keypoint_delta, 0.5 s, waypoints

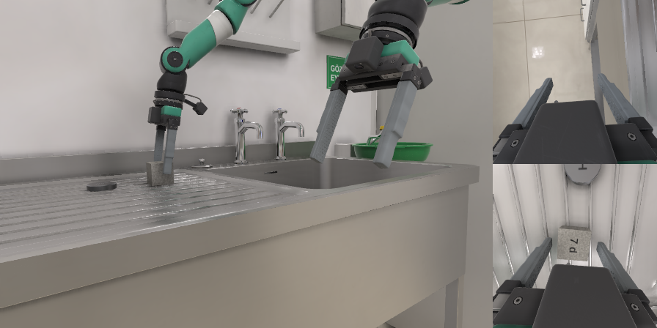R -198 84 793, -14 99 -9, -48 1 88, 80. L 119 33 404, -39 88 -28, -59 0 81, 80. Base. Camera 400, 0 10 99, 100 2 0

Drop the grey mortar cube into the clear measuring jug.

R501501500478501536516500466 L500500500 B500500500
